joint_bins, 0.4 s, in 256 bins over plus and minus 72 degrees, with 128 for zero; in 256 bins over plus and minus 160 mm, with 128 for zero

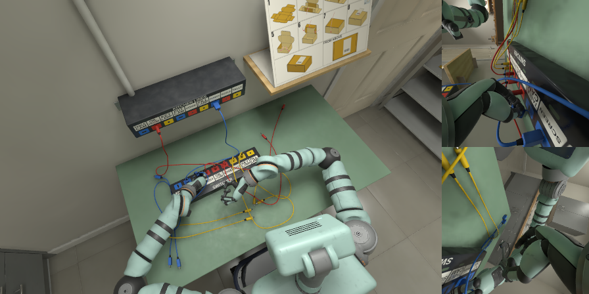R joints 92 46 -50 114 -95 49 89, 481 95 967, 55 66 -51, -77 64 0, 13, tips 14 21 91, 14 57 92, 5 36 62. L joints 87 80 -67 115 -115 30 141, 616 154 878, 70 -4 -71, -6 99 -11, 0, tips 8 -35 103, 17 -37 102, 4 -54 107. Torso joints 107. Base. Camera 249 180 1806, 43 -18 -88, -43 -90 -3

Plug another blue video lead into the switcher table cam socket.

128 128 128 128 128 128 128 42 128 128 128 128 128 128 128 128 128 128 128 128 128 128 128 128 0 128 128 128 128 128 128 128 128 128 128 128 128 128
